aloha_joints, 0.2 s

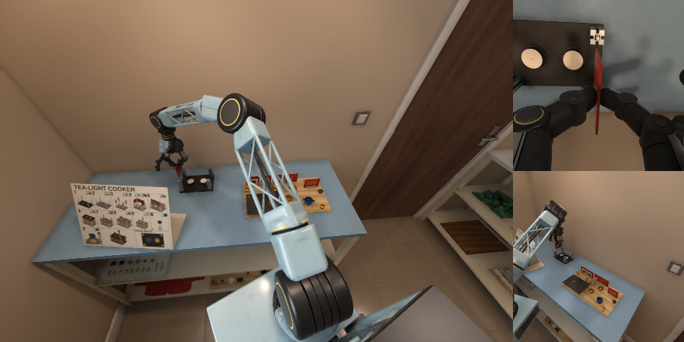R joints 9 61 44 65 -39 66 -35, 902 188 1044, 3 6 -100, 39 92 6, 0, tips 0 -12 175, 30 95 176, 0 8 178, -30 103 173. Torso joints 603. Base. Camera 13 165 1758, 63 -33 -70, -46 -89 0
[0.165, 1.063, 0.768, 1.137, -0.675, 1.143, -0.606, 0.00, 0.000, -0.012, 0.175, 0.030, 0.095, 0.176, 0.000, 0.008, 0.178, -0.030, 0.103, 0.173, 0.603, 0.000, 0.000, 0.000]

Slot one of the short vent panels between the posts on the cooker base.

[0.169, 1.058, 0.769, 1.152, -0.673, 1.132, -0.600, 0.00, 0.000, 0.000, 0.170, 0.030, 0.095, 0.176, 0.000, -0.012, 0.168, -0.030, 0.108, 0.170, 0.603, 0.000, 0.000, 0.000]
